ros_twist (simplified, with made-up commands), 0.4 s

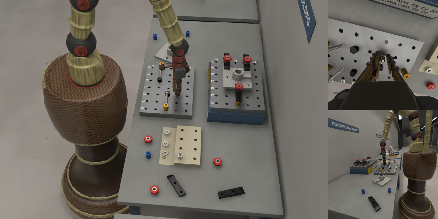R 454 70 69, -1 0 -100, 25 -97 0, 20. Base. Camera 494 -1280 1427, -5 67 -74, 100 8 0

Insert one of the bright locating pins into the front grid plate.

twist: {linear: {x: 0.001, y: 0.000, z: -0.031}, angular: {x: 0.00, y: 0.00, z: 0.00}}
gripper: {position: 0.011}
cmd_vel: {linear: {x: 0.000, y: 0.000}, angular: {z: 0.000}}
